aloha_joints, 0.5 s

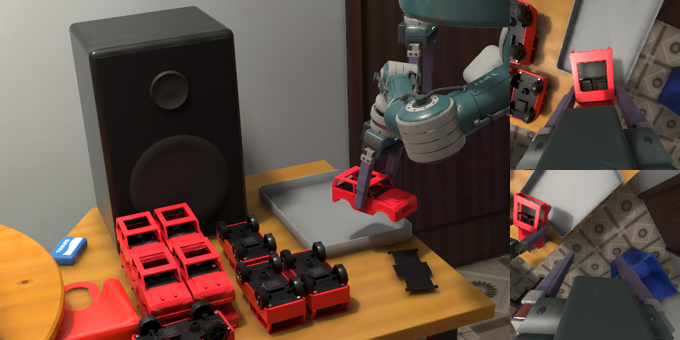R joints 94 18 -79 104 -83 101 -94, 294 -35 239, 0 0 -100, 0 -100 0, 80. L joints 64 52 -77 124 62 -83 50, 328 155 111, 24 -9 -97, -33 -94 0, 66. Torso joints 240. Camera -103 1465 767, 41 -82 -40, -90 -42 -7
[1.115, 0.913, -1.341, 2.157, 1.075, -1.441, 0.879, 0.82, 1.637, 0.318, -1.372, 1.808, -1.455, 1.767, -1.634, 1.00, 0.240]

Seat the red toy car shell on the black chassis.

[1.061, 1.231, -1.348, 2.349, 1.167, -1.271, 0.421, 0.77, 1.637, 0.318, -1.373, 1.809, -1.455, 1.767, -1.632, 1.00, 0.240]
